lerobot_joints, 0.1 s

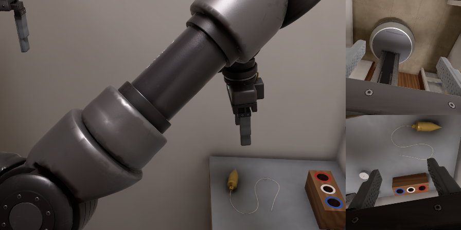R joints -27 136 11 104 -62 26 34, 454 -540 1035, 0 -15 -99, 100 5 0, 71. L joints 152 -9 -125 82 -49 66 -172, 456 -31 1212, 0 0 -100, 0 -100 0, 110. Torso joints 682. Camera -248 -421 1483, 86 4 -51, 5 -100 1
{"right_j1.pos": -27.0, "right_j2.pos": 135.8, "right_j3.pos": 10.7, "right_j4.pos": 103.6, "right_j5.pos": -61.6, "right_j6.pos": 26.0, "right_j7.pos": 33.9, "right_grip.pos": 65, "left_j1.pos": 152.1, "left_j2.pos": -9.4, "left_j3.pos": -124.6, "left_j4.pos": 82.5, "left_j5.pos": -48.6, "left_j6.pos": 66.1, "left_j7.pos": -172.0, "left_grip.pos": 100, "t1.pos": 682.4}

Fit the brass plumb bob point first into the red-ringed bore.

{"right_j1.pos": -30.6, "right_j2.pos": 134.7, "right_j3.pos": 9.3, "right_j4.pos": 105.6, "right_j5.pos": -54.3, "right_j6.pos": 18.2, "right_j7.pos": 14.4, "right_grip.pos": 59, "left_j1.pos": 152.0, "left_j2.pos": -9.5, "left_j3.pos": -124.6, "left_j4.pos": 82.4, "left_j5.pos": -48.6, "left_j6.pos": 66.2, "left_j7.pos": -172.0, "left_grip.pos": 100, "t1.pos": 682.4}
